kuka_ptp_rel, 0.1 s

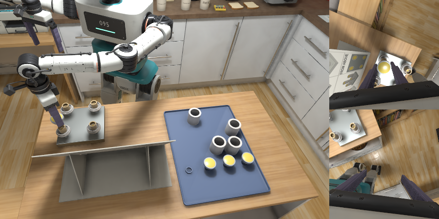R joints 112 69 -73 137 -56 108 -106, 259 -259 232, 0 0 -100, 0 -100 0, 128. L joints 95 -1 -83 48 90 -98 21, 564 0 147, 0 0 -100, -49 -87 0, 48. Torso joints 368. Base. Camera 928 560 837, -63 -20 -75, -35 93 5

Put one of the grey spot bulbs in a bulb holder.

L: PTP_REL {A1 -0.38, A2 0.12, A3 -0.09, A4 0.19, A5 -0.20, A6 0.30, A7 0.03}
L: GRIP(38.8)
